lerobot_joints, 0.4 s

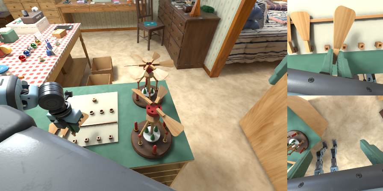R joints 126 41 -91 89 -73 103 -129, 490 -234 407, 0 0 -100, 0 -100 0, 110. L joints 84 90 -95 128 73 -70 54, 289 422 99, 0 1 -100, 23 -97 -1, 11. Torso joints 491. Base. Camera 123 31 617, 65 26 -71, 38 -93 0
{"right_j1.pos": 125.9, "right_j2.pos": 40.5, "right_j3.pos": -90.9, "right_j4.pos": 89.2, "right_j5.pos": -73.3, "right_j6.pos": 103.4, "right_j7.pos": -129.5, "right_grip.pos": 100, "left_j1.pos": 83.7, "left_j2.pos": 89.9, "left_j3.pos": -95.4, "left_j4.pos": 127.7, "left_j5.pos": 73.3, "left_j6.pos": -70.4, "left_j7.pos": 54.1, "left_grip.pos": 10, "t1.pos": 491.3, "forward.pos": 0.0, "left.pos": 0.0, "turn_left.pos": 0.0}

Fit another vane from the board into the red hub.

{"right_j1.pos": 126.0, "right_j2.pos": 40.5, "right_j3.pos": -90.9, "right_j4.pos": 89.2, "right_j5.pos": -73.3, "right_j6.pos": 103.4, "right_j7.pos": -129.5, "right_grip.pos": 100, "left_j1.pos": 94.8, "left_j2.pos": 82.5, "left_j3.pos": -98.3, "left_j4.pos": 131.6, "left_j5.pos": 76.9, "left_j6.pos": -78.1, "left_j7.pos": 29.0, "left_grip.pos": 0, "t1.pos": 491.0, "forward.pos": -0.1, "left.pos": 0.0, "turn_left.pos": 0.0}
